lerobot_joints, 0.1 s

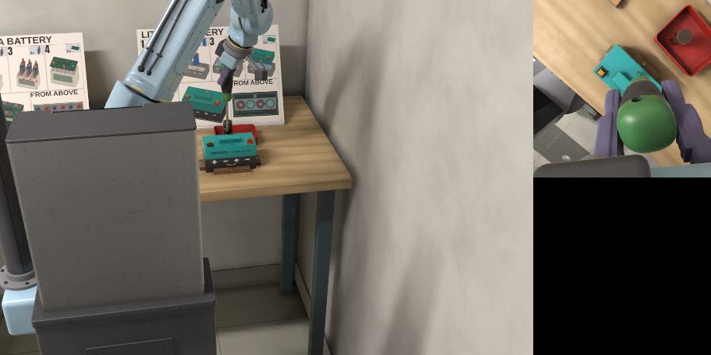R joints 69 32 39 107 -6 54 -109, 468 -248 240, 25 34 -90, 81 -58 1, 32. Torso joints 558. Camera -1031 -73 835, 85 -16 -50, -18 -98 1
{"j1.pos": 69.4, "j2.pos": 32.3, "j3.pos": 39.0, "j4.pos": 107.3, "j5.pos": -6.4, "j6.pos": 53.8, "j7.pos": -109.4, "grip.pos": 44, "t1.pos": 558.4}

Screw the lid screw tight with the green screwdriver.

{"j1.pos": 65.0, "j2.pos": 26.7, "j3.pos": 33.1, "j4.pos": 114.2, "j5.pos": 6.2, "j6.pos": 38.0, "j7.pos": -86.6, "grip.pos": 25, "t1.pos": 558.3}
